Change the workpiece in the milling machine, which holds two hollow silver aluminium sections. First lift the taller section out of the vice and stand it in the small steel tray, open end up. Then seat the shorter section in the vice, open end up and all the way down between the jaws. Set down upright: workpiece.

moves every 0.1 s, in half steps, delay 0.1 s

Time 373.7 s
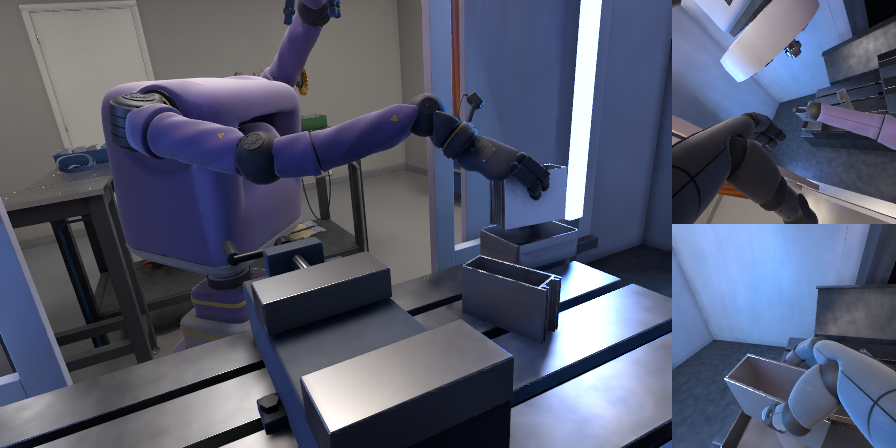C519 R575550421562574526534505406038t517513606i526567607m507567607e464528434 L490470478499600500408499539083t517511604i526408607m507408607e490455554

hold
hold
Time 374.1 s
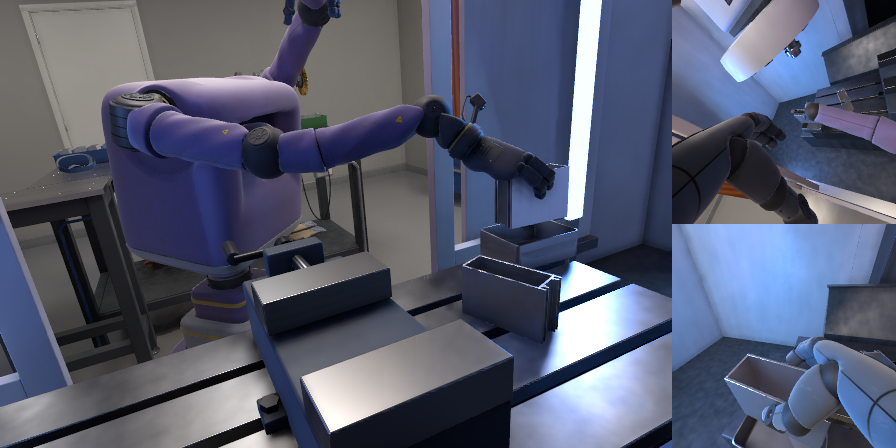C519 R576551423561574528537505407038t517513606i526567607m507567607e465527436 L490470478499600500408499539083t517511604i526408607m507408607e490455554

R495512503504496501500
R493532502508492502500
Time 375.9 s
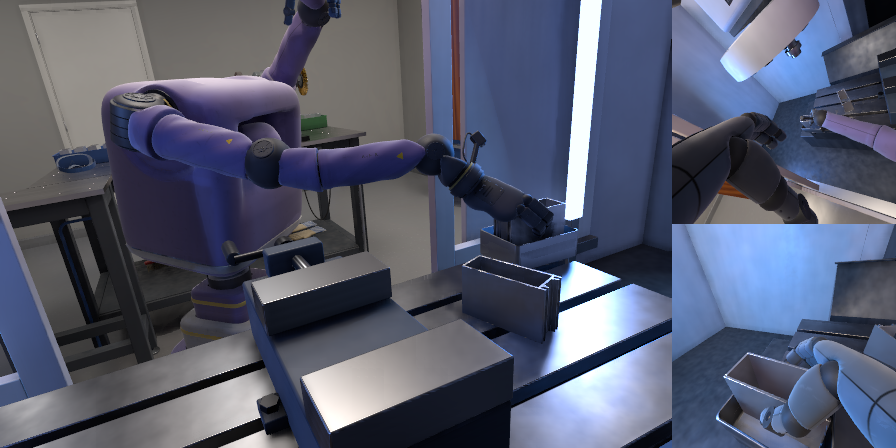C519 R576567423559574533540509409045t518510606i526571607m507571607e465533439 L490470478499600500408499539083t517511604i526408607m507408607e490455554

R497494503t499496500i500503500
R497488503t500497500i500502500m500502500
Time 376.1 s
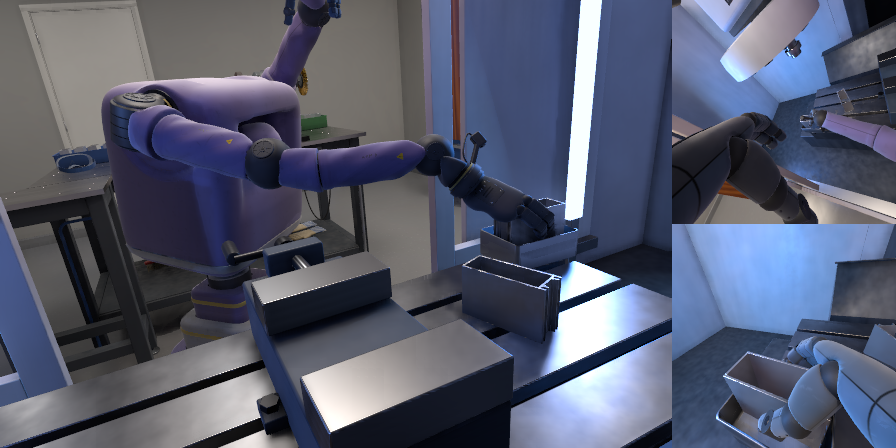C519 R576567423559574533540509409057t517504606i526577607m507577607e465533439 L490470478499600500408499539083t517511604i526408607m507408607e490455554

R497458503t500498500
R494426498498498499500t500497500i500503500m500503500
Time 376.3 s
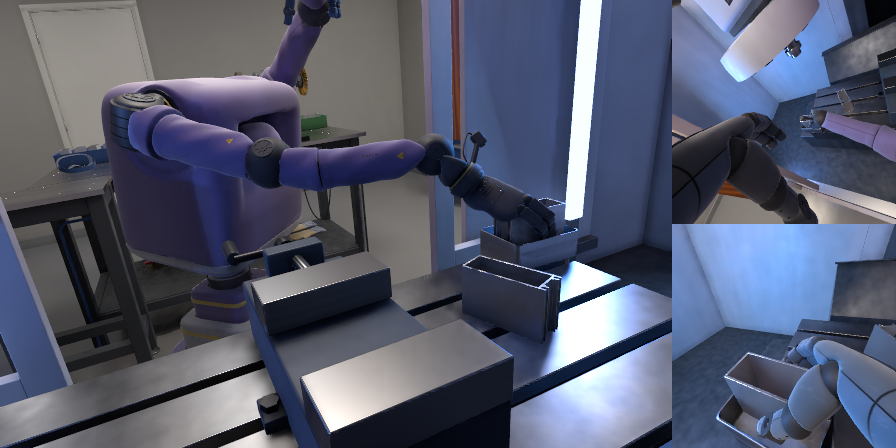C519 R576567423559574533540509409058t517503606i526577607m507577607e465533439 L490470478499600500408499539083t517511604i526408607m507408607e490455554

R490424491491490501500
R485442483482480505500t500498500i500503500m500503500
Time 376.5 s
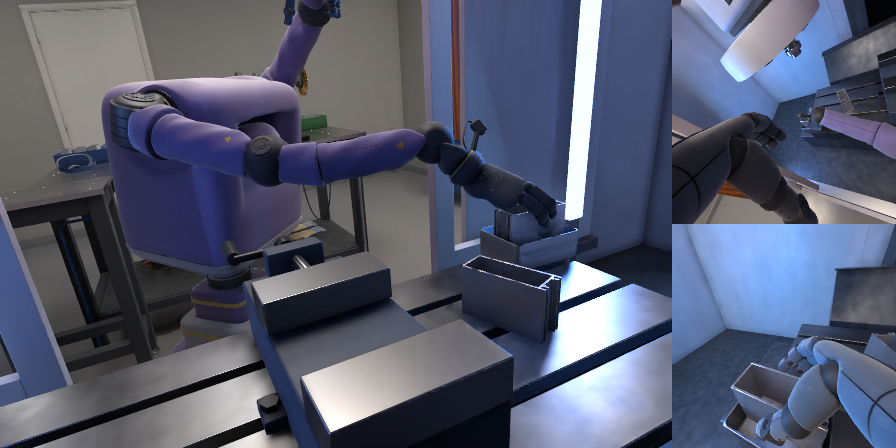C519 R576560423559574533541508409062t517501606i526579607m507579607e464531437 L490470478499600500408499539083t517511604i526408607m507408607e490455554

R481466479475476505500i500502500m500502500
R482480478474474504500t500498500i500502500m500502500
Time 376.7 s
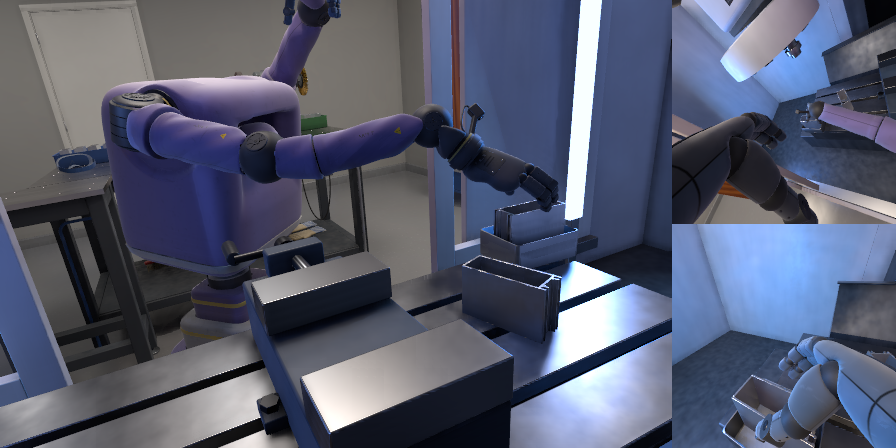C519 R575554421555577532547503412064t517500606i526580607m507580607e464529434 L490470478499600500408499539083t517511604i526408607m507408607e490455554

R480492477474472504500e488492473
R480494477474472504500t500498500i500502500m500502500
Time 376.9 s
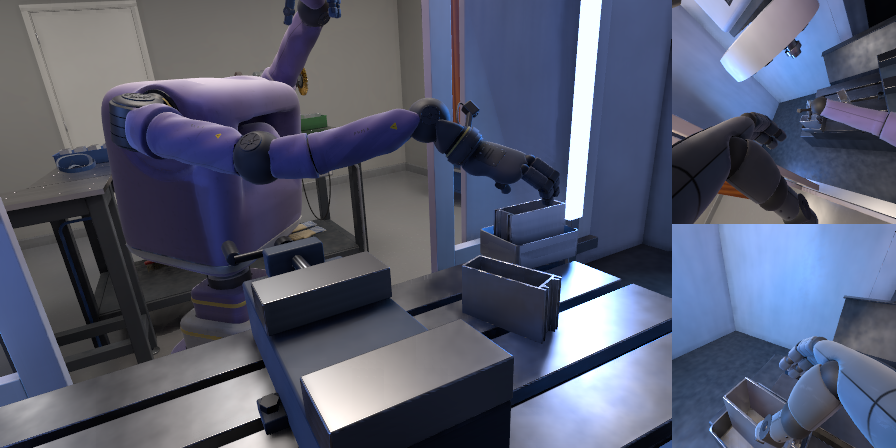C519 R573552418551581529555496416066t517499606i526581607m507581607e462529431 L490470478499600500408499539083t517511604i526408607m507408607e490455554

R480496477474474504500
R482496478475474505500t500498500i500502500m500502500
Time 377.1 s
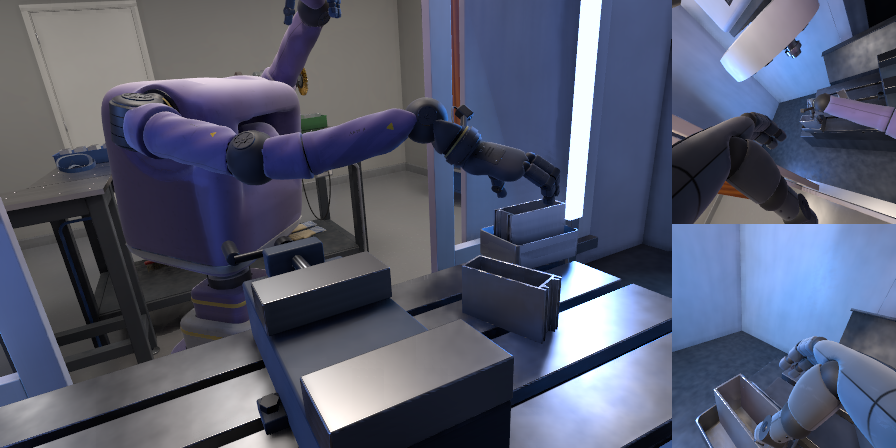C519 R571552415547584526563489424068t517498606i526582607m507582607e460528428 L490470478499600500408499539083t517511604i526408607m507408607e490455554

R482496478475474505500t500499500
R482496478474474504500t500499500i500502500m500502500
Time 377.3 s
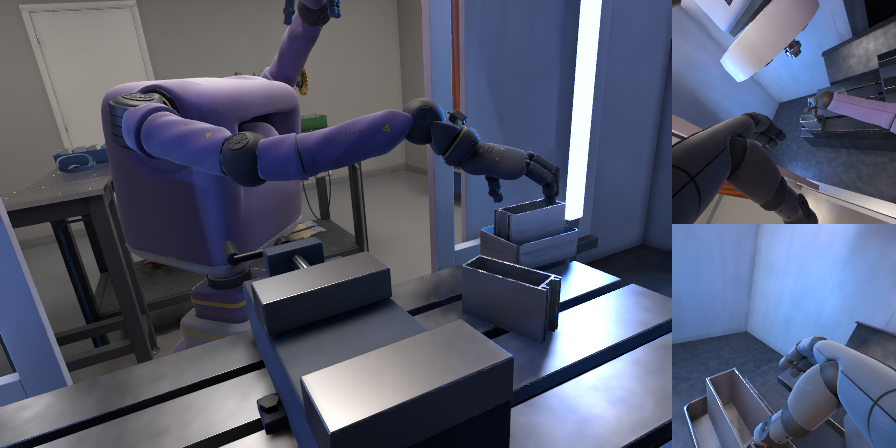C519 R569552412543588522571483431070t517497606i526583607m507583607e458528425 L490470478499600500408499539083t517511604i526408607m507408607e490455554

R479498479474474504500
R479498479474474504500t500499500
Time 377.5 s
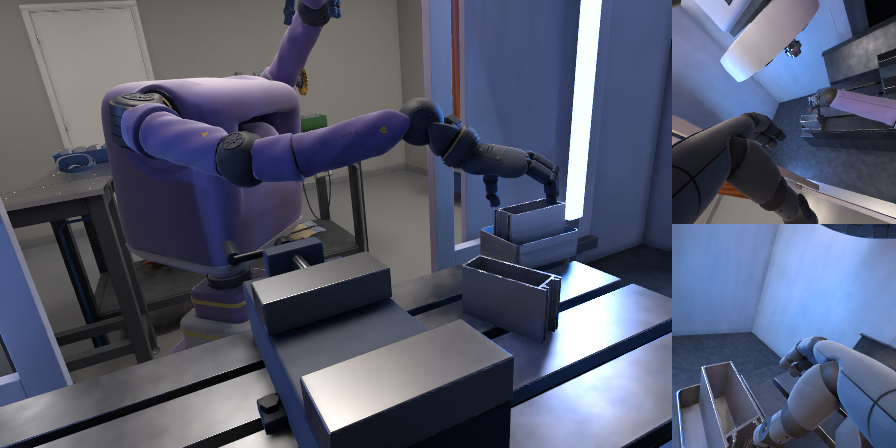C519 R567552409539590518577478441072t517496606i526584607m507584607e457527423 L490470478499600500408499539083t517511604i526408607m507408607e490455554

R479498479474474504500
R481500479474474504500
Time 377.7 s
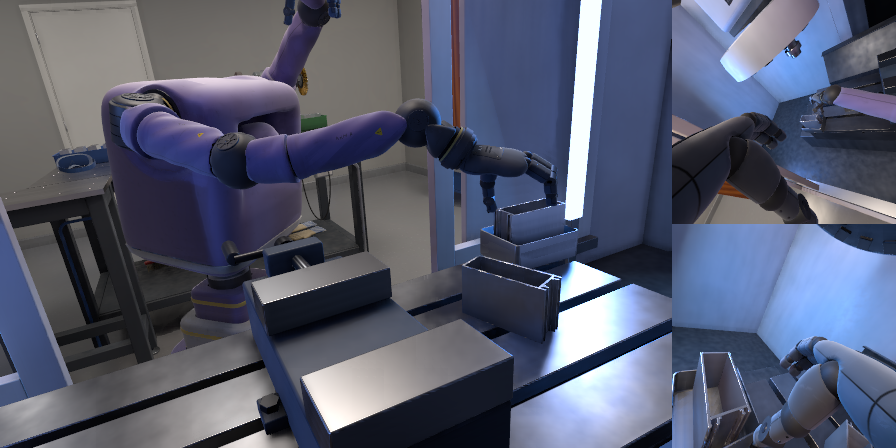C519 R565552407537592512583473451073t517496606i526585607m507585607e455527421 L490470478499600500408499539083t517511604i526408607m507408607e490455554

R481500479474474504500
R480502477473474506500
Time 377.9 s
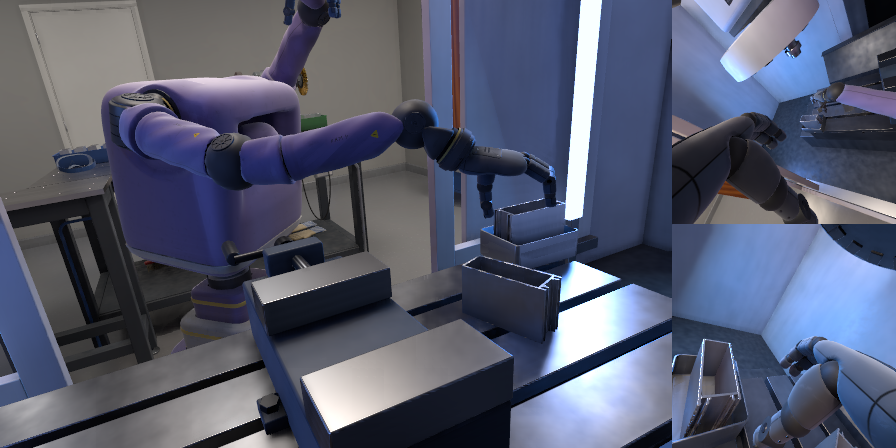C519 R563552404534594506588470462074t517495605i526585607m507585607e454527420 L490470478499600500408499539083t517511604i526408607m507408607e490455554

R480500477473474506500
R481500479474474504500
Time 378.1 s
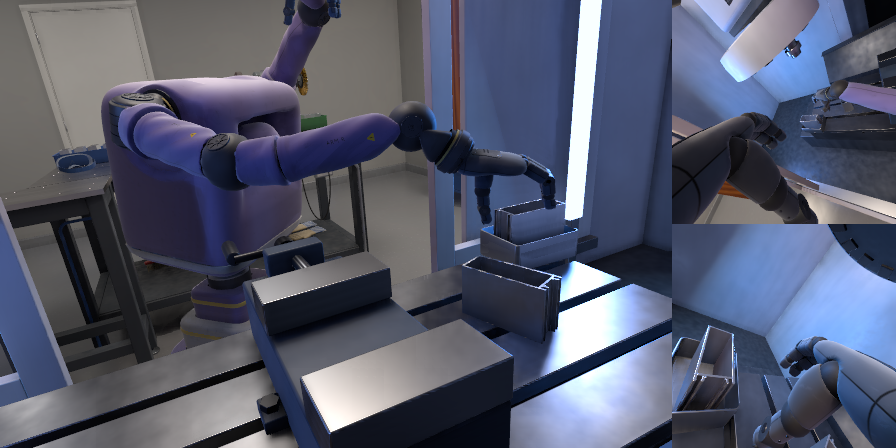C519 R562553401532595500591469474074t517495605i526585607m507585607e453527418 L490470478499600500408499539083t517511604i526408607m507408607e490455554

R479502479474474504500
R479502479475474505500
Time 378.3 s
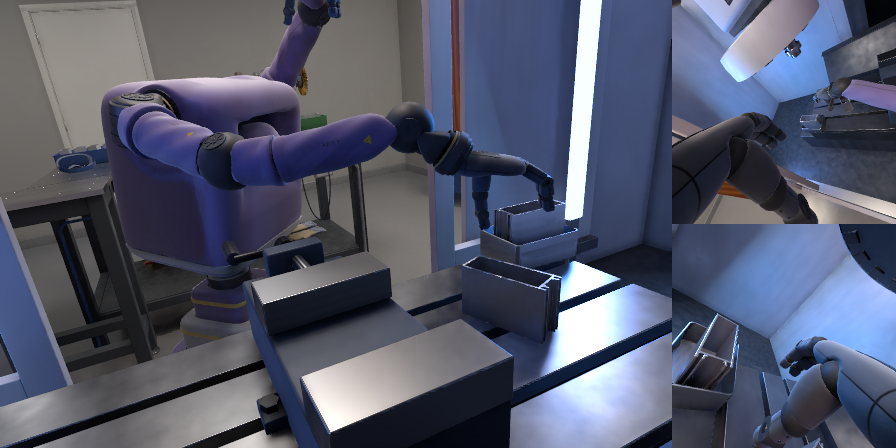C519 R560553398531595494594469486074t517495605i526585607m507585607e452526417 L490470478499600500408499539083t517511604i526408607m507408607e490455554

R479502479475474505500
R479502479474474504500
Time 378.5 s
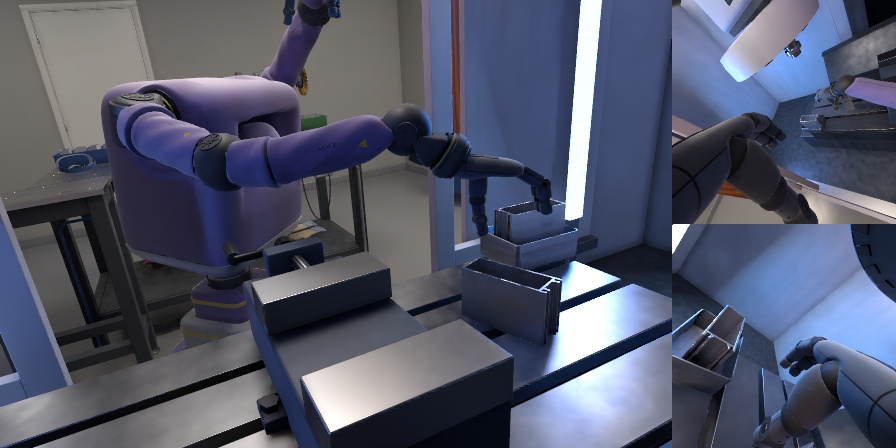C519 R558554395530595488595470498074t517495605i526585607m507585607e451526416 L490470478499600500408499539083t517511604i526408607m507408607e490455554

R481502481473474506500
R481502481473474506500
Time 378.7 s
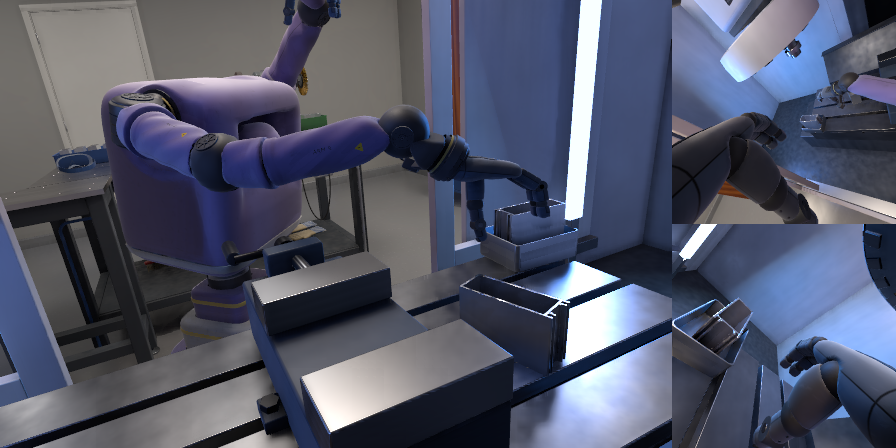C519 R556555392530594481595471511074t517495605i526585607m507585607e449526415 L490470478499600500408499539083t517511604i526408607m507408607e490455554

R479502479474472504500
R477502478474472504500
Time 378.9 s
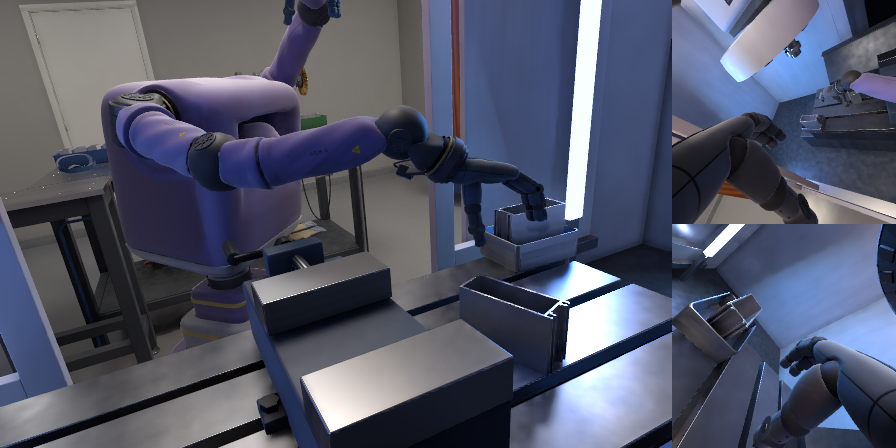C519 R554555390530592475594475523074t517495605i526585607m507585607e449526414 L490470478499600500408499539083t517511604i526408607m507408607e490455554

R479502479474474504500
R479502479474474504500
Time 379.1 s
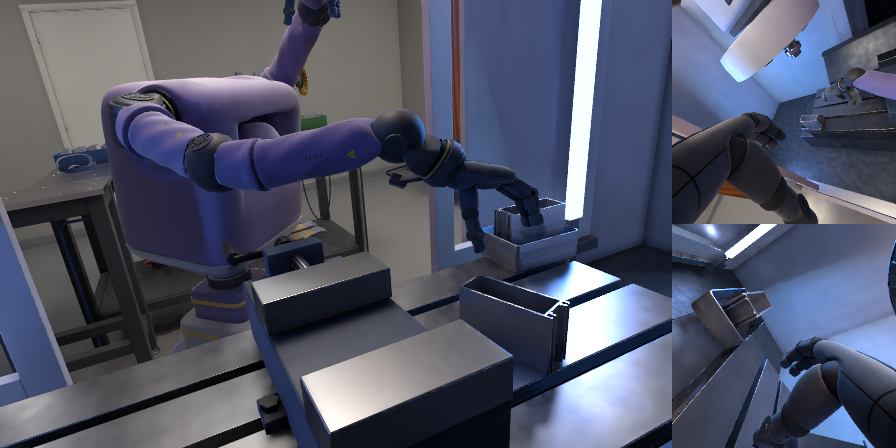C519 R552556387532590469592479535074t517495605i526585607m507585607e448526413 L490470478499600500408499539083t517511604i526408607m507408607e490455554

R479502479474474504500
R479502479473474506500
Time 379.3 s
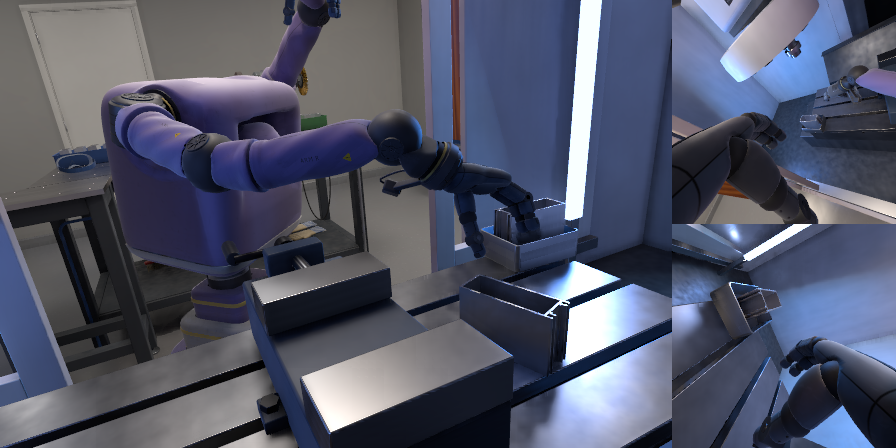C519 R550556384534587464588485545074t517495605i526585607m507585607e447526413 L490470478499600500408499539083t517511604i526408607m507408607e490455554

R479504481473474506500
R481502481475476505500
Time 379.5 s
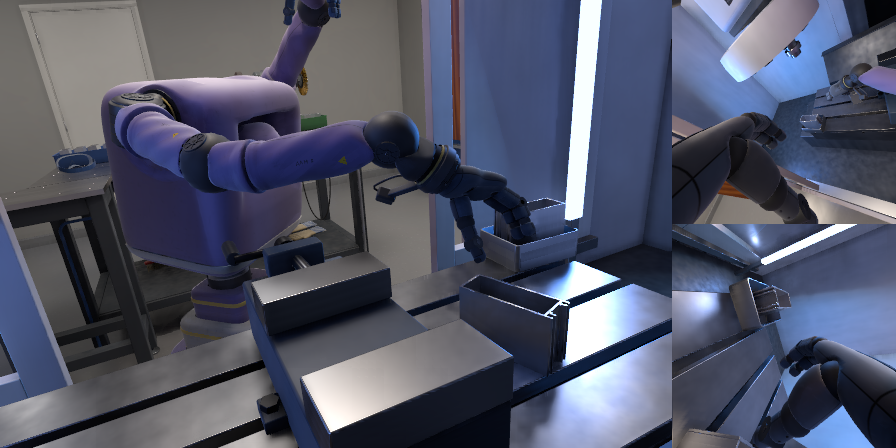C519 R548557381536584458583492555074t517495605i526585607m507585607e447525412 L490470478499600500408499539083t517511604i526408607m507408607e490455554

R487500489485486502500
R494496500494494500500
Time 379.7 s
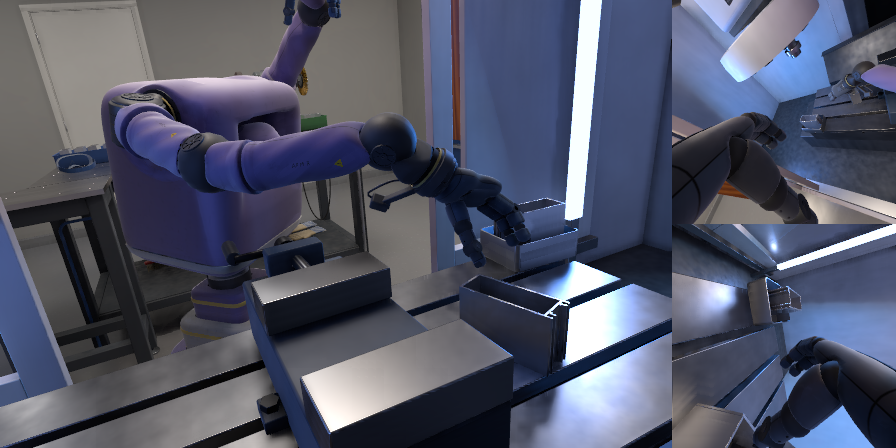C519 R547558378538580454578498563074t517495605i526585607m507585607e446525412 L490470478499600500408499539083t517511604i526408607m507408607e490455554

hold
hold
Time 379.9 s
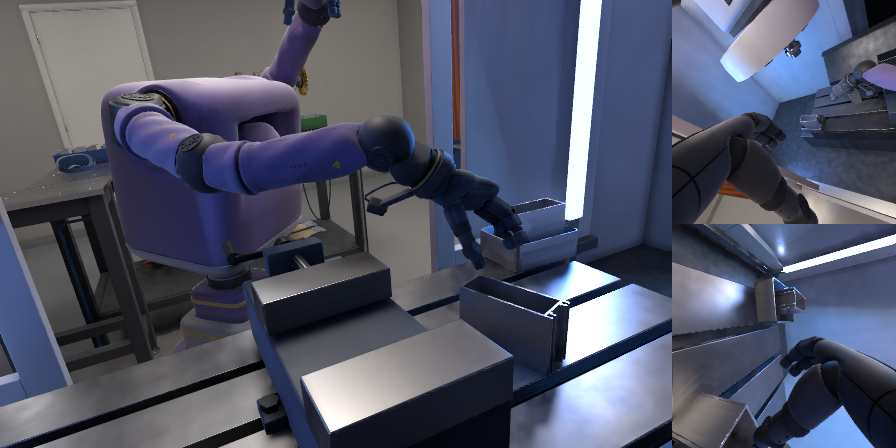C519 R546558378540579453576500565074t517495605i526585607m507585607e446525411 L490470478499600500408499539083t517511604i526408607m507408607e490455554

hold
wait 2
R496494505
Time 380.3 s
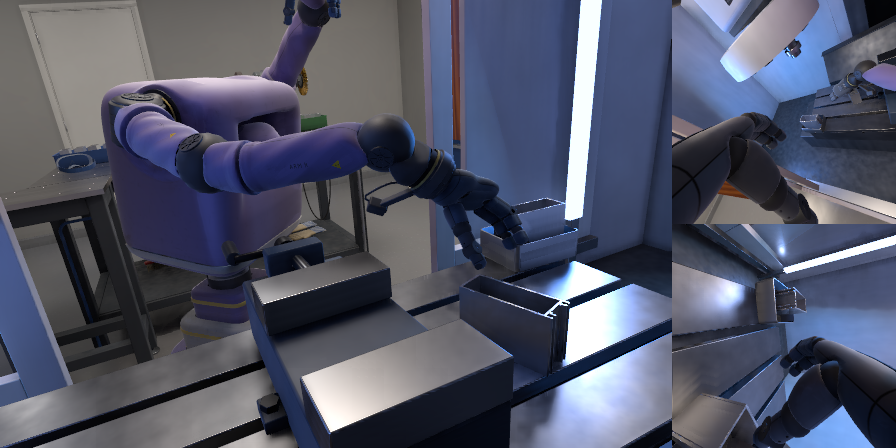C519 R546558378540579453576500565074t517495605i526585607m507585607e446525411 L490470478499600500408499539083t517511604i526408607m507408607e490455554

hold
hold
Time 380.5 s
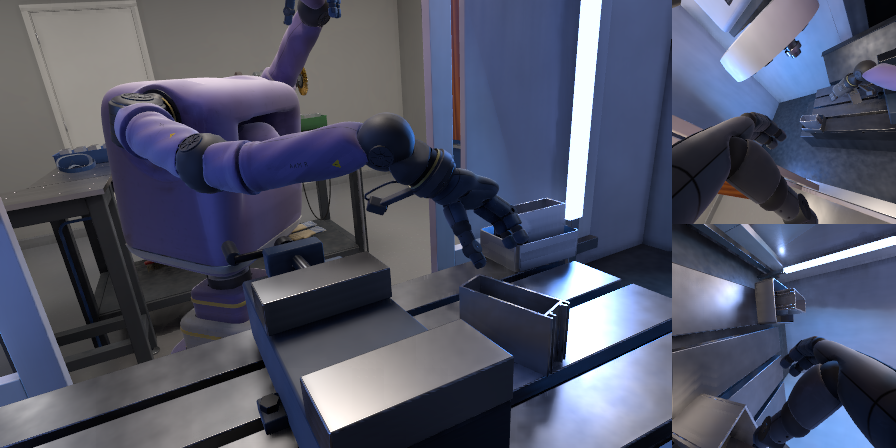C519 R546557378540579453576500565074t517495605i526585607m507585607e446525411 L490470478499600500408499539083t517511604i526408607m507408607e490455554

hold
R489492474489510503500
R482488444480518504500
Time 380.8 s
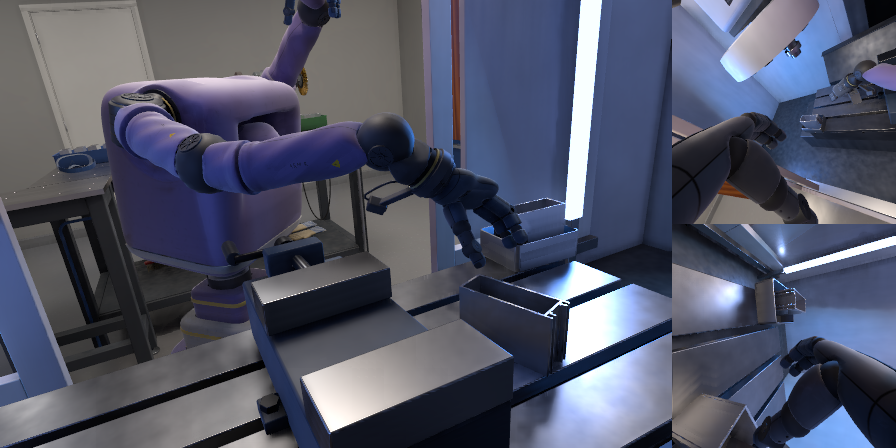C519 R546557378540579453576500565074t517495605i526585607m507585607e446525411 L490470478499600500408499539083t517511604i526408607m507408607e490455554

R478490436477518505500
R481498446479516506500
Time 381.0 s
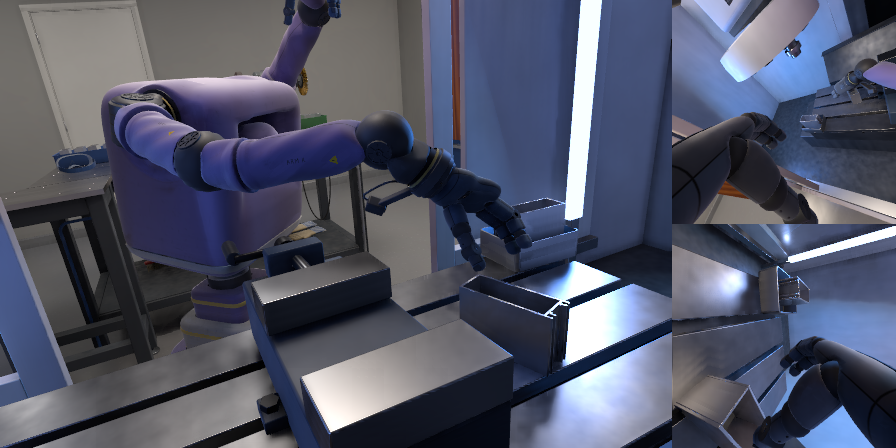C519 R544557372535576445580506559074t517495605i526585607m507585607e445524410 L490470478499600500408499539083t517511604i526408607m507408607e490455554

R489500469486510504500
L499498504
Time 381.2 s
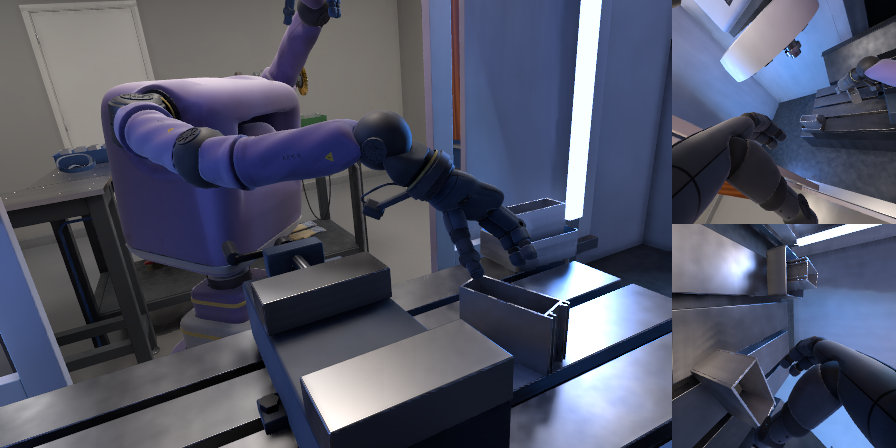C519 R542557365530572437583512554074t517495605i526585607m507585607e446523411 L490470478499600500408499539083t517511604i526408607m507408607e490455554

hold
hold
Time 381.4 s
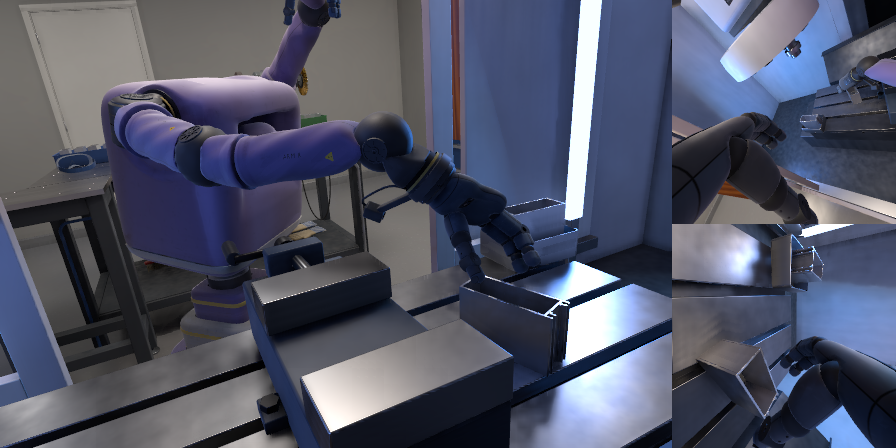C519 R542557363528571435584514552074t517495605i526585607m507585607e446522411 L490470478499600500408499539083t517511604i526408607m507408607e490455554

R496518505t500505500i500496500m500496500
R496538505
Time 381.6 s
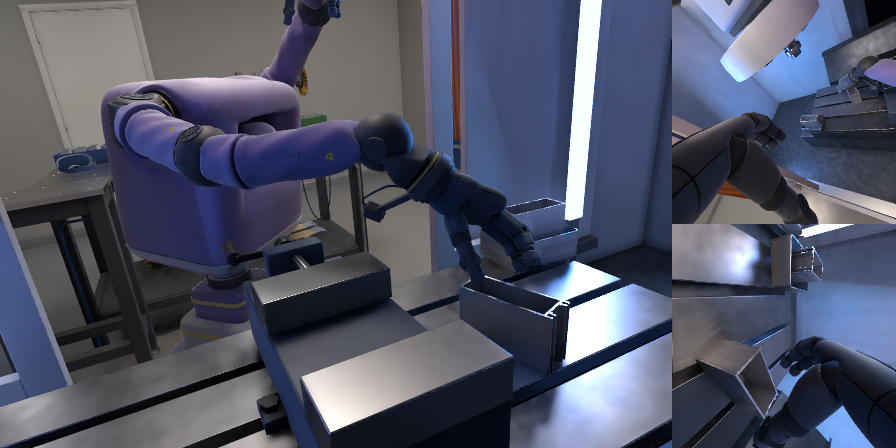C519 R542557363528571435584514552074t517495605i526585607m507585607e446522411 L490470478499600500408499539083t517511604i526408607m507408607e490455554

R496546507t500505500
R496542507499500497500t500505500i500496500m500496500
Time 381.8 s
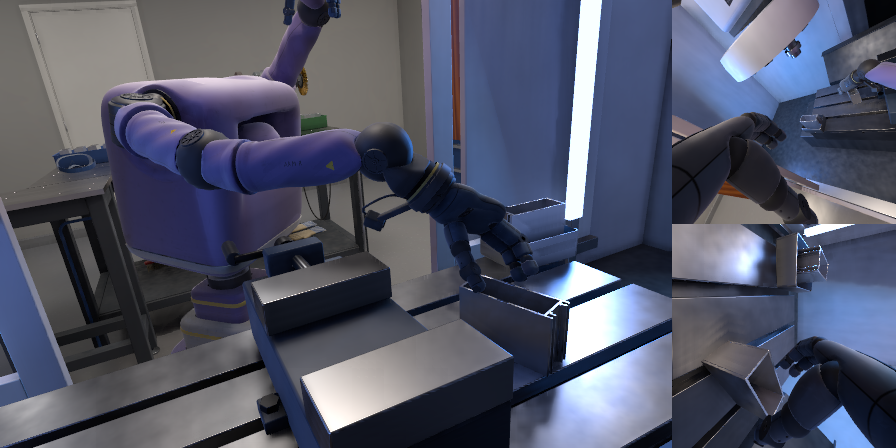C519 R542561363528571435584514552068t517499606i526582607m507582607e446524411 L490470478499600500408499539083t517511604i526408607m507408607e490455554

R498532506i500496500m500496500
R496522505t500504501i500498500m500499500
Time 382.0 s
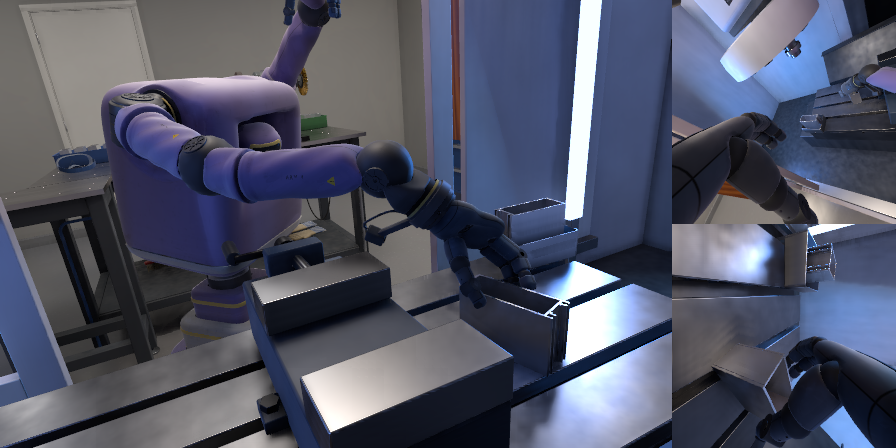C519 R542566364529571435584514552064t517501606i526581607m507581607e446527412 L490470478499600500408499539083t517511604i526408607m507408607e490455554

R498510506t500513500i500492499m500496499
Rt500504500i500497500m500499500
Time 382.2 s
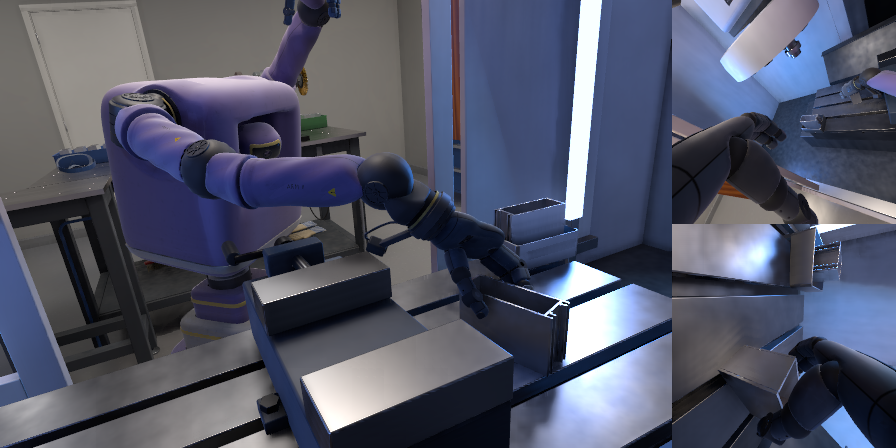C519 R542569364529570435584513552059t517503606i526578607m507578607e447528413 L490470478499600500408499539083t517511604i526408607m507408607e490455554

Rt500510500i500492500m500496500
Rt500495499m500495500
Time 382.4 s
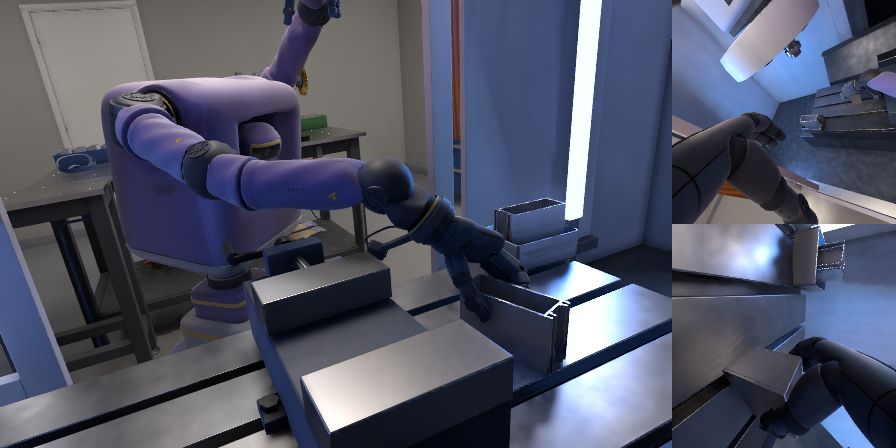C519 R542570363529570435584513552050t517510606i526576606m507576606e447528413 L490470478499600500408499539083t517511604i526408607m507408607e490455554

Ri500488500m500488500
Rt500502500i500498500m500499500
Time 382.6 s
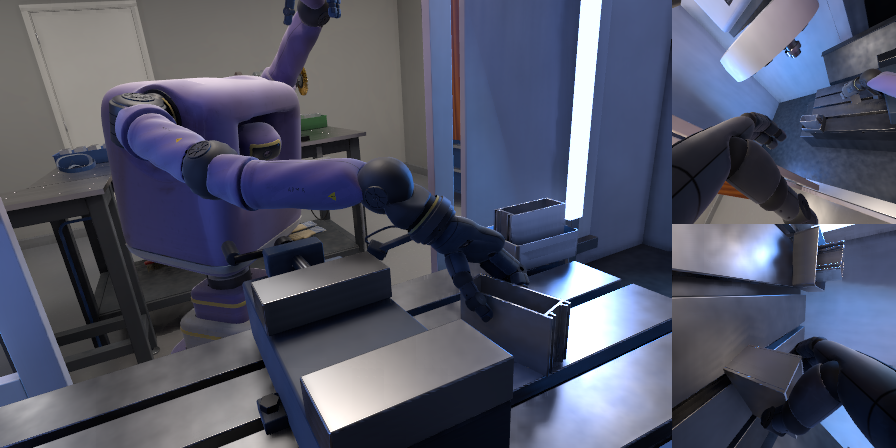C519 R542570363529570435584513552046t517511606i526573607m507573607e447528413 L490470478499600500408499539083t517511604i526408607m507408607e490455554

Rt501515499i500493499m500498500
Rt502527496i500489497m500496499
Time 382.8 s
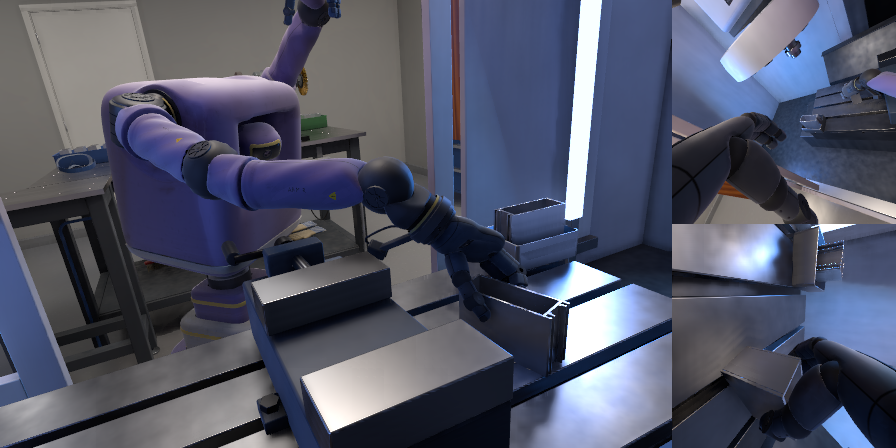C519 R542570364529570435584513552046t517507605i526568607m507568607e447528413 L490470478499600500408499539083t517511604i526408607m507408607e490455554

Rt502529493i500481494m500491498
Ri500480494m500490498
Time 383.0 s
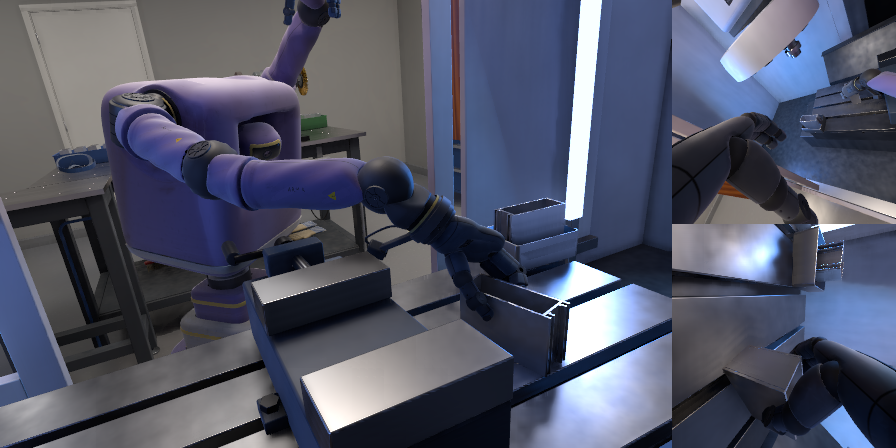C519 R542570364529570435584513552040t517514606i526570607m507570607e447528413 L490470478499600500408499539083t517511604i526408607m507408607e490455554

Rt502528492i500476492m500486496
Rm500486497
hold
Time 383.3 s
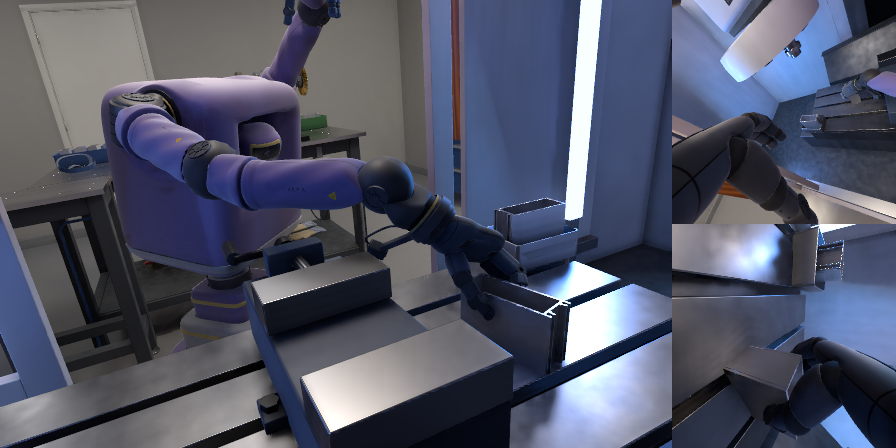C519 R542570364529570435584513552039t517515605i526569607m507569607e447528413 L490470478499600500408499539083t517511604i526408607m507408607e490455554

Rm500487497
R494490505
R494460505e499482489
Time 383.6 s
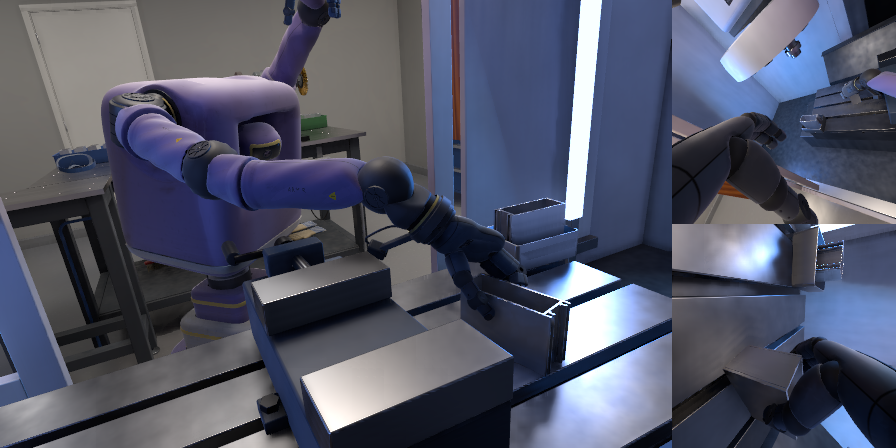C519 R542570364529570435584513552039t517515605i526569606m507569606e447528413 L490470478499600500408499539083t517511604i526408607m507408607e490455554

R495424503e493464483
R488404498501502498500
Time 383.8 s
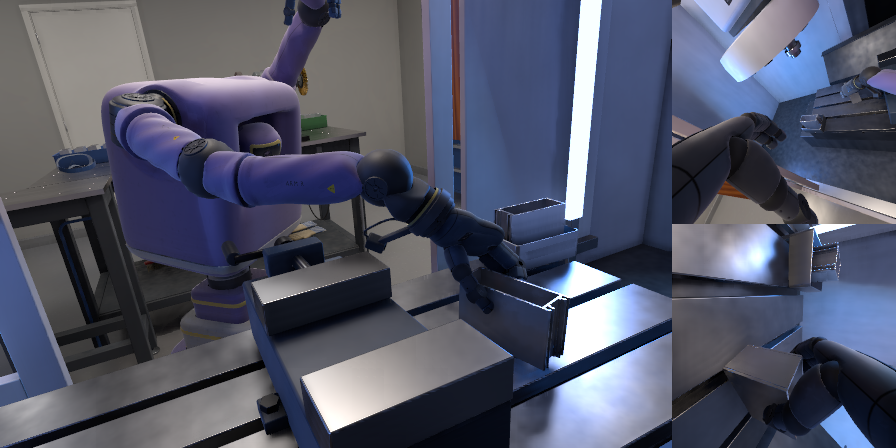C519 R542565363529570435584514552038t517515605i526569606m507569606e446527412 L490470477499600500408499539083t517511604i526408607m507408607e490455554

R475404494501504498500
R457410484501506498500
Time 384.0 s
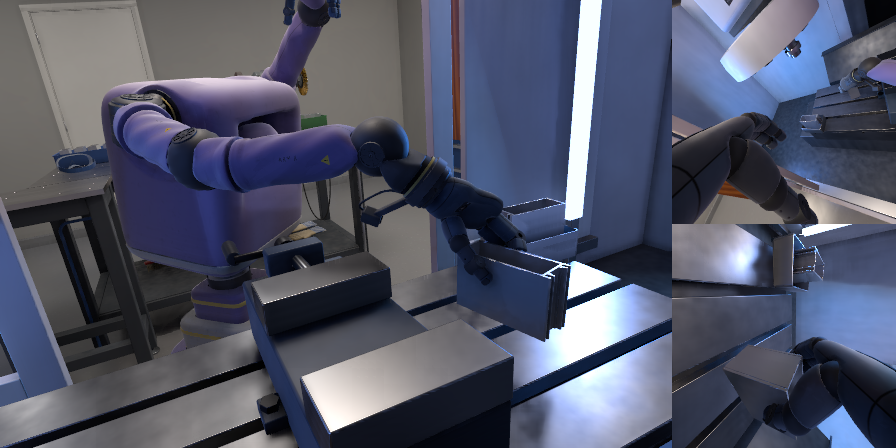C519 R540556363528571435585513551038t517515605i526569606m507569606e444523409 L490470478499600500408499539083t517511604i526408607m507408607e490455554

R440416477501508498500
R432420470503508497500
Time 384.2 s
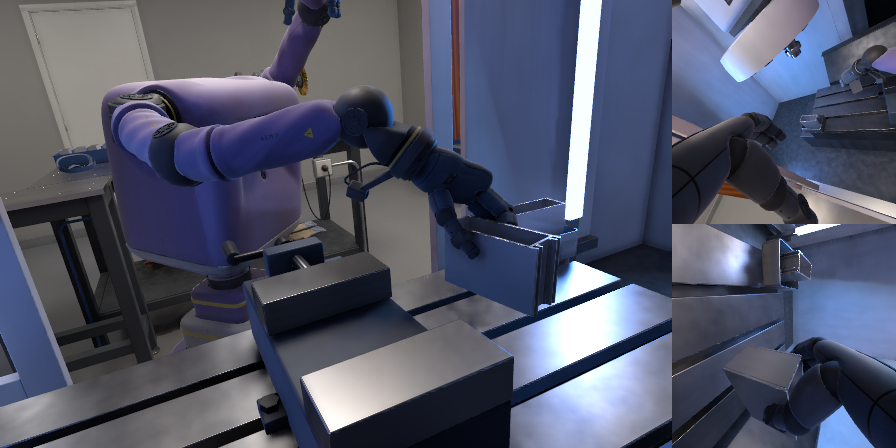C519 R535547360527571435586513549038t517515605i526569606m507569606e439520405 L490470478499600500408499539083t517511604i526408607m507408607e490455554

R430426470503508497500
R422444467501510496500
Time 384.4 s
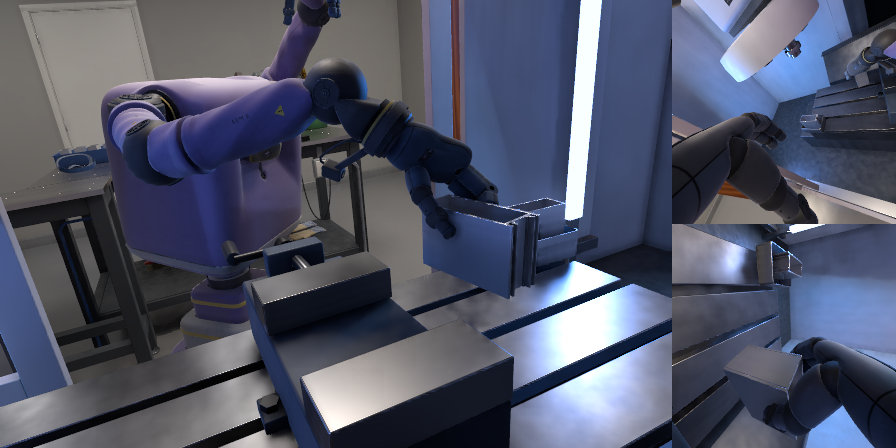C519 R528538357526571435588511547038t517515605i526569606m507569606e433518401 L490470478499600500408499539083t517511604i526408607m507408607e490455554

R413464462501512496500
R407482456503512497500
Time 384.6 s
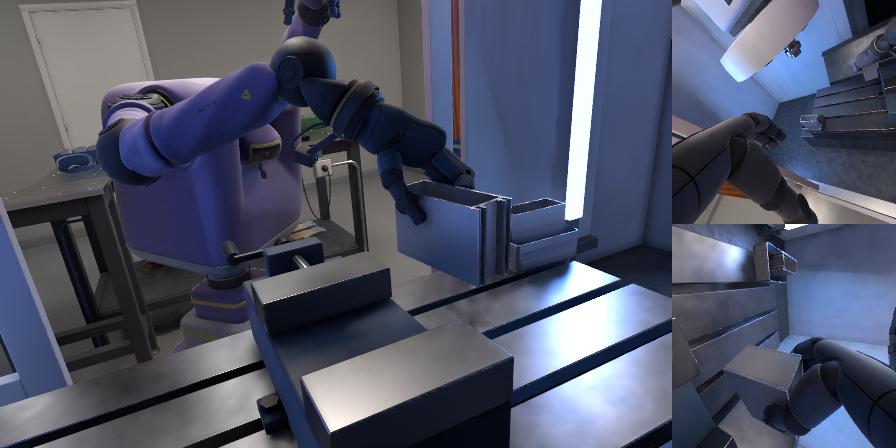C519 R519534353524571434590510543038t517515605i526569606m507569606e425516397 L490470478499600500408499539083t517511604i526408607m507408607e490455554

R407492456503512497500
R410500459503512497500
